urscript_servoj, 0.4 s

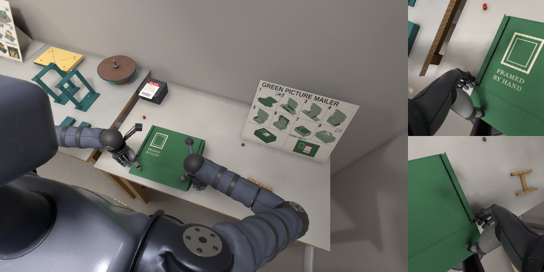R joints 42 42 -83 120 43 -86 137, 340 -103 63, -25 50 -83, 46 -70 -55, 52, tips 15 12 125, 21 79 125, 4 78 125, -12 73 122, -28 76 109. L joints 35 47 -75 122 41 -87 134, 333 134 62, -23 -50 -84, -43 -72 55, 59, tips 15 -10 124, 21 -85 125, 4 -83 125, -13 -84 122, -28 -87 109. Torso joints 809. Base. Camera 81 -221 885, 51 13 -85, 32 -95 4
servoj([0.7409, 0.7349, -1.4459, 2.0950, 0.7430, -1.5007, 2.3869]) # right
rq_move(117) # right
set_thumb([0.015, 0.012, 0.125]) # right
set_index([0.021, 0.079, 0.125]) # right
set_middle([0.004, 0.078, 0.125]) # right
set_ring([-0.012, 0.073, 0.122]) # right
set_little([-0.028, 0.076, 0.109]) # right
servoj([0.6159, 0.8190, -1.3174, 2.1378, 0.7106, -1.5168, 2.3323]) # left
rq_move(98) # left
set_thumb([0.015, -0.010, 0.124]) # left
set_index([0.021, -0.085, 0.125]) # left
set_middle([0.004, -0.083, 0.125]) # left
set_ring([-0.013, -0.084, 0.122]) # left
set_little([-0.028, -0.087, 0.109]) # left
set_torso([0.809])
set_base([0.000, 0.000, 0.0000])

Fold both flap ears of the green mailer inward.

servoj([0.7406, 0.7325, -1.4476, 2.0930, 0.7403, -1.5009, 2.3872]) # right
rq_move(121) # right
set_thumb([0.015, 0.014, 0.125]) # right
set_index([0.021, 0.078, 0.125]) # right
set_little([-0.028, 0.075, 0.109]) # right
servoj([0.6151, 0.8149, -1.3183, 2.1339, 0.7087, -1.5151, 2.3312]) # left
rq_move(99) # left
set_index([0.021, -0.083, 0.125]) # left
set_base([0.000, 0.000, 0.0001])
